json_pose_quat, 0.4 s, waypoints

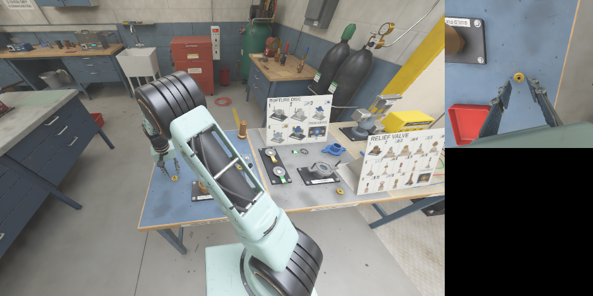R 472 331 941, 0 0 -100, -32 95 0, 42. Base. Camera 0 126 1576, 69 -8 -72, -11 -99 0
{"arm": {"position": [0.472, 0.331, 0.941], "rotation": [0.000, 0.160, -0.987, 0.000], "gripper": 0.042}, "base": [0.000, 0.000, 0.000]}

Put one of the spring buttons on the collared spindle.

{"arm": {"position": [0.472, 0.331, 0.908], "gripper": 0.034}}
